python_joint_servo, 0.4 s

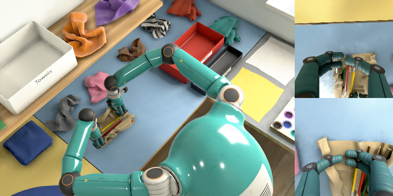R joints 125 35 -107 74 -70 65 60, 573 -26 4, 0 0 -100, -100 1 0, 4, tips 0 -11 130, 12 11 131, -12 10 130. L joints 93 62 -61 103 -98 91 56, 519 178 36, 1 0 -100, 100 -9 1, 2, tips 0 10 130, 12 -8 130, -12 -10 131. Torso joints 363. Base. Camera -264 627 1614, 39 -41 -82, -76 -65 -4
right.servo_j([2.184, 0.606, -1.870, 1.293, -1.229, 1.128, 1.051])
right.gripper.move(0.004)
right.move_thumb(0.000, -0.011, 0.130)
right.move_index(0.012, 0.011, 0.131)
right.move_middle(-0.012, 0.010, 0.130)
left.servo_j([1.621, 1.076, -1.056, 1.801, -1.702, 1.592, 0.981])
left.gripper.move(0.002)
left.move_thumb(0.000, 0.010, 0.130)
left.move_index(0.012, -0.008, 0.130)
left.move_middle(-0.012, -0.010, 0.131)
torso.move(0.363)
base.move(0.000, 0.000, 0.000)

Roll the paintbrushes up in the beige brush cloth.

right.servo_j([2.184, 0.605, -1.871, 1.294, -1.230, 1.126, 1.052])
right.move_middle(-0.012, 0.011, 0.131)
left.servo_j([1.664, 1.052, -1.045, 1.748, -1.679, 1.627, 0.976])
left.gripper.move(0.021)
left.move_thumb(0.000, 0.020, 0.130)
left.move_index(0.012, -0.018, 0.131)
left.move_middle(-0.012, -0.018, 0.131)
